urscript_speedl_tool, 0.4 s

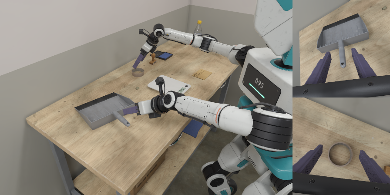R -44 619 1268, -46 87 18, 36 0 93, 100. L -53 574 719, -59 59 55, 78 24 58, 56. Camera 703, 1 58 82, 100 -1 0

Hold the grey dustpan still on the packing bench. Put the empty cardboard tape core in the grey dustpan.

speedl(in_tool([0.000, 0.001, 0.000, 0.00, 0.00, 0.00]), a=5) # right
rq_move(56) # right
speedl(in_tool([0.009, 0.007, 0.026, 0.00, 0.04, 0.04]), a=5) # left
rq_move(143) # left
